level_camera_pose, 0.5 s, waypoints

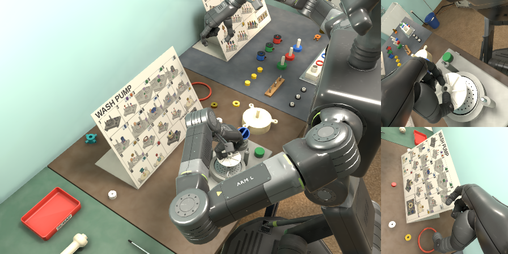R 93 787 1144, -1 100 -1, -94 -1 -34, 41, tips 15 8 117, 15 85 119, 6 44 74, -10 40 66, -21 39 59. L 127 990 824, -1 100 -1, -81 -1 -59, 6, tips 18 -31 107, 19 -61 108, 6 -45 63, -10 -42 56, -22 -42 51. Base. Camera 1927, 0 72 69, 100 -1 0
R523697536499600499406499466041t500500500i500500500m500500500r500500500l500500500 L532748456499600499419499441006t500500500i500500500m500500500r500500500l500500500 B500500500

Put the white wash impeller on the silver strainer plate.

Rt499500500r500499500l500500499 L531749455499600498419498441000t501492496i502510494l501500500
